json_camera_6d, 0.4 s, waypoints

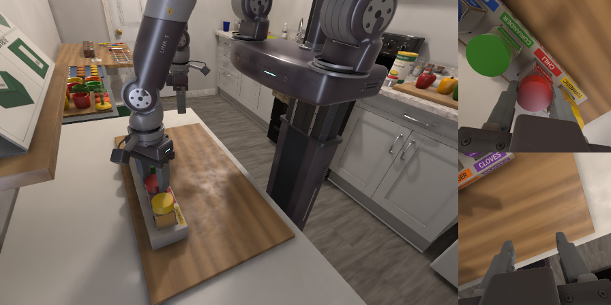R -173 -168 809, -7 82 57, -22 -57 79, 59. L -180 70 543, -8 82 56, 89 31 -33, 46. Base. Camera 495, 7 -82 -57
{"right": {"position": [-0.173, -0.168, 0.809], "rotation": [-0.972, 0.069, -0.223, -0.222, -0.567, 0.793], "gripper": 0.059}, "left": {"position": [-0.180, 0.070, 0.543], "rotation": [0.445, -0.479, 0.757, 0.892, 0.308, -0.329], "gripper": 0.046}, "base": [0.000, 0.000, 0.000]}

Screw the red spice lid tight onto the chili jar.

{"right": {"position": [-0.173, -0.168, 0.809], "rotation": [-0.972, 0.069, -0.223, -0.222, -0.568, 0.793], "gripper": 0.059}, "left": {"position": [-0.181, 0.071, 0.544], "rotation": [0.869, -0.227, 0.440, 0.490, 0.523, -0.698], "gripper": 0.037}, "base": [0.000, 0.000, 0.000]}
